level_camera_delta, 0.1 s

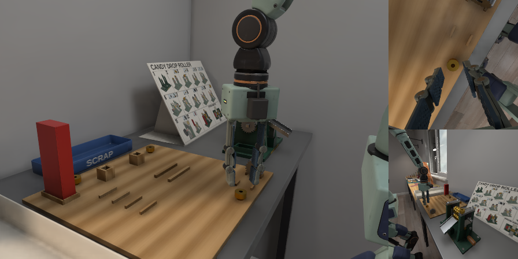R 108 243 523, 0 100 0, 98 0 19, 39. Base. Camera 312, 1 28 96, 100 -3 0

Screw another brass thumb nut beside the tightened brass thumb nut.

R500505501500500500500 B500500500
